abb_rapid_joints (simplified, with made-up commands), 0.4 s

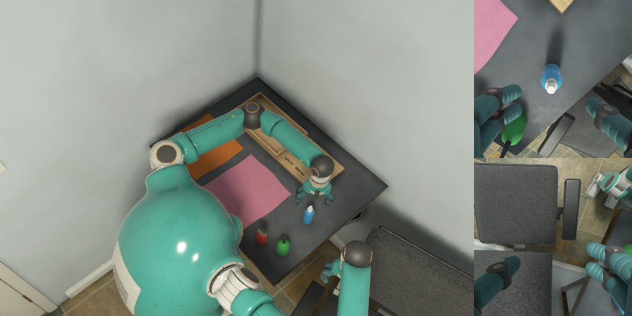R joints 55 102 -17 127 -70 96 109, 349 -344 227, -1 0 -100, -49 87 0, 69, tips 0 -44 145, 12 43 146, -12 43 146. L joints 109 29 -72 87 -88 92 41, 468 -49 153, 0 0 -100, 77 -64 0, 68, tips 0 43 146, 12 -41 147, -12 -41 147. Torso joints 433. Base. Camera -111 -566 1550, 26 49 -83, 87 -50 -2
T_ROB_R: MoveAbsJ [54.6,102.3,-17.0,127.2,-70.2,95.8,109.0], v10, fine, tool0;
T_ROB_R: g_MoveTo 69.5;
T_ROB_R: Set_thumb [0.0,-43.8,145.3];
T_ROB_R: Set_index [11.5,42.8,146.3];
T_ROB_R: Set_middle [-11.5,42.8,146.3];
T_ROB_L: MoveAbsJ [108.9,29.3,-71.9,86.7,-88.0,92.0,41.0], v10, fine, tool0;
T_ROB_L: g_MoveTo 67.9;
T_ROB_L: Set_thumb [0.0,43.5,145.6];
T_ROB_L: Set_index [11.5,-41.5,146.7];
T_ROB_L: Set_middle [-11.5,-41.5,146.7];
Set_torso [433.1];
Set_base [0.0,0.0,0.0];

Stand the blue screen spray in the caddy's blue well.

T_ROB_R: g_MoveTo 70.4;
T_ROB_R: Set_thumb [0.0,-44.6,145.6];
T_ROB_R: Set_index [11.5,43.5,146.4];
T_ROB_R: Set_middle [-11.5,43.5,146.4];
T_ROB_L: MoveAbsJ [108.5,29.5,-72.2,86.6,-88.3,91.6,45.2], v20, fine, tool0;
T_ROB_L: g_MoveTo 73.8;
T_ROB_L: Set_thumb [0.0,46.1,145.9];
T_ROB_L: Set_index [11.5,-44.8,146.9];
T_ROB_L: Set_middle [-11.5,-44.8,146.9];
Set_base [-0.1,0.1,0.0];
